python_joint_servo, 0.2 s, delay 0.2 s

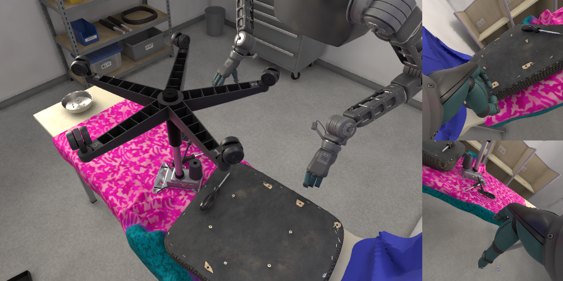R joints -66 56 -13 134 -37 -43 83, 162 -281 136, 0 0 -100, 100 0 0, 96, tips 15 -12 123, 21 106 124, 4 106 125, -13 107 122. L joints -50 17 1 126 -16 -41 45, 273 317 126, 9 1 -100, -94 -32 -8, 11, tips 17 -28 107, 18 -65 108, 6 -43 74, -10 -40 66. Torso joints 537. Base. Camera 948 650 1023, -42 -56 -71, -80 60 0
right.servo_j([-1.147, 0.985, -0.232, 2.334, -0.648, -0.742, 1.453])
right.gripper.move(0.096)
right.move_thumb(0.015, -0.012, 0.123)
right.move_index(0.021, 0.106, 0.124)
right.move_middle(0.004, 0.106, 0.125)
right.move_ring(-0.013, 0.107, 0.122)
left.servo_j([-0.869, 0.300, 0.016, 2.207, -0.279, -0.712, 0.777])
left.gripper.move(0.011)
left.move_thumb(0.017, -0.028, 0.107)
left.move_index(0.018, -0.065, 0.108)
left.move_middle(0.006, -0.043, 0.074)
left.move_ring(-0.010, -0.040, 0.066)
torso.move(0.537)
base.move(0.000, 0.000, 0.000)

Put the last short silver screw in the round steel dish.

right.servo_j([-1.146, 0.984, -0.233, 2.332, -0.648, -0.740, 1.453])
left.servo_j([-0.781, 0.215, 0.050, 2.158, -0.391, -0.861, 0.965])
left.move_middle(0.006, -0.044, 0.073)
